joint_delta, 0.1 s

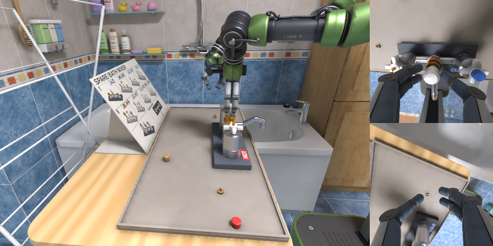R joints 13 24 67 29 -61 132, 660 -308 143, 0 0 -100, -88 -47 0, 29, tips 0 -24 146, 12 23 147, -12 23 146. L joints -18 30 60 33 -82 102, 612 -6 157, 0 10 -99, -7 -99 -10, 35, tips 0 26 145, 12 -25 146, -12 -25 147. Torso joints 791. Base. Camera 686 650 406, 11 -90 -43, -99 -11 -3

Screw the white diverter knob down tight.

R500500500500500500500t500500500i500500500m500500500 L479442592361679923499t500499500i500500500m500500500 B500500500
